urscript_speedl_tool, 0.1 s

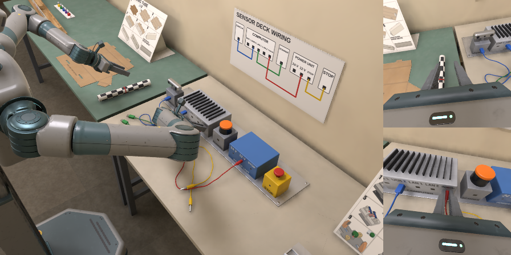R 40 1038 1130, 62 64 45, 59 0 -81, 12. L -344 935 1443, 61 65 45, 59 0 -81, 45. Base. Camera 1100, 0 68 74, 100 1 0

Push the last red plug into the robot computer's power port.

speedl(in_tool([0.000, 0.000, 0.000, 0.00, 0.00, 0.00]), a=5) # right
rq_move(255) # right
speedl(in_tool([0.000, 0.000, 0.000, 0.00, 0.00, 0.00]), a=5) # left
rq_move(166) # left
set_base([-0.003, 0.000, 0.00])
